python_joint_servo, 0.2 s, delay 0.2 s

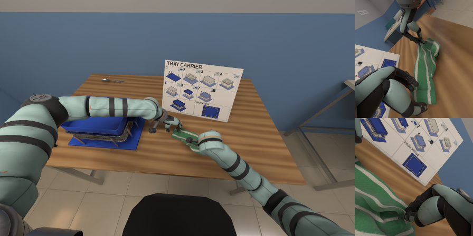R joints 27 20 -41 121 46 -145 128, 418 -124 53, 3 -2 -100, 88 -47 4, 0, tips 13 31 104, 18 40 105, 4 34 103. L joints 77 49 -86 99 94 -41 2, 473 56 59, 0 3 -100, -28 96 3, 35, tips 12 -15 104, 19 -63 106, 3 -63 106. Torso joints 243. Base. Head 4 44. Camera 140 6 582, 62 5 -78, 7 -100 -1
right.servo_j([0.466, 0.340, -0.709, 2.116, 0.811, -2.534, 2.241])
right.gripper.move(0.000)
right.move_thumb(0.013, 0.031, 0.104)
right.move_index(0.018, 0.040, 0.105)
right.move_middle(0.004, 0.034, 0.103)
left.servo_j([1.351, 0.863, -1.508, 1.735, 1.637, -0.707, 0.032])
left.gripper.move(0.035)
left.move_thumb(0.012, -0.015, 0.104)
left.move_index(0.019, -0.063, 0.106)
left.move_middle(0.003, -0.063, 0.106)
torso.move(0.243)
base.move(0.000, 0.000, 0.000)
head.move(0.071, 0.769)

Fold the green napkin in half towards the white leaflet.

right.move_thumb(0.016, 0.052, 0.096)
right.move_index(0.016, 0.025, 0.097)
right.move_middle(0.005, 0.031, 0.101)
left.servo_j([1.304, 0.861, -1.481, 1.830, 1.188, -0.771, 0.692])
left.gripper.move(0.034)
left.move_thumb(0.012, -0.016, 0.104)
left.move_index(0.018, -0.062, 0.105)
left.move_middle(0.002, -0.064, 0.106)
head.move(0.068, 0.769)
